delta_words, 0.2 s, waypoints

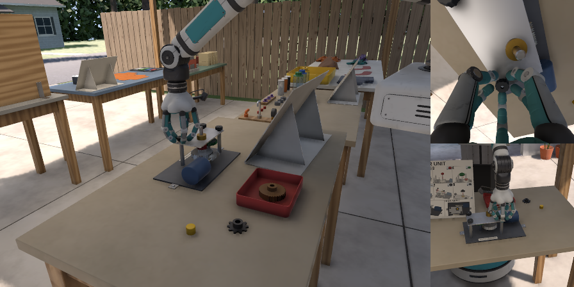R -120 331 889, 0 100 0, -30 0 -96, 34, tips 0 -25 147, 24 -8 147, 15 20 147, -15 20 147, -23 -8 147. Camera 438, -1 37 93, 100 3 0

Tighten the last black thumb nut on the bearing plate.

R near 1 ccw 26 close 1t500501499i500500500m500500500r499500500l500500500
